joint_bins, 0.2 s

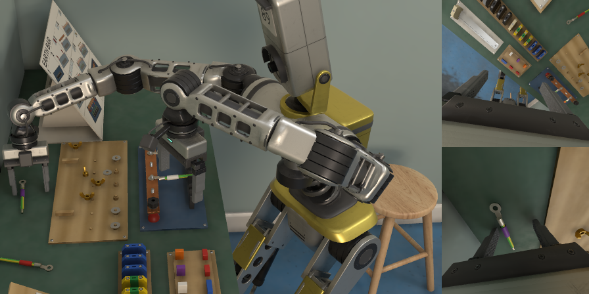R joints 85 54 -98 47 -68 75 102, 542 -452 11, 11 26 -96, -92 39 0, 71. L joints 131 19 -100 85 -52 97 -114, 401 46 311, 0 0 -100, 0 -100 0, 110. Torso joints 338. Base. Camera 984 928 1152, -50 -64 -58, -81 59 4

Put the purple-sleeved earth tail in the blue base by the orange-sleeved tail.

127 128 128 128 128 127 128 164 128 128 128 128 128 128 128 255 128 128 128 128
